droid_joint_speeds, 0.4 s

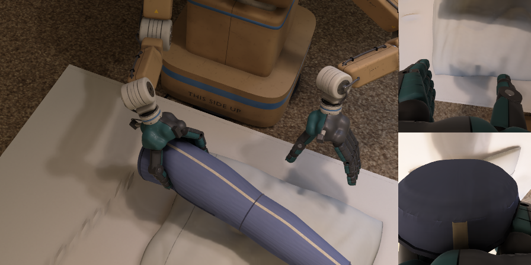R joints 59 0 84 28 -94 -145, 686 47 315, 12 52 -84, -98 21 -1, 106, tips 0 -69 180, 43 63 184, 14 63 184, -14 63 184, -43 63 184. L joints 10 61 129 34 -84 126, 510 430 319, 35 20 -92, 1 -98 -21, 156, tips 0 97 180, 43 -93 183, 14 -93 183, -14 -93 183, -43 -93 183. Torso joints 9. Camera 1447 353 1673, -54 -18 -82, -38 92 5

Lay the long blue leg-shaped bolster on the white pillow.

[0.41, -0.12, -1.00, 0.05, 0.39, -0.54, 0.42, 0.000, 0.000, 0.000, 0.000, 0.000, 0.000, 0.000, 0.000, 0.000, 0.000, 0.000, 0.000, 0.000, -0.003, 0.001, 0.00, 0.00, 0.00, 0.00, 0.00, 0.00, 0.00, 0.000, 0.000, 0.000, 0.000, 0.000, 0.000, 0.000, 0.000, 0.000, 0.000, 0.000, 0.000, 0.000, 0.000, 0.000, 0.000]
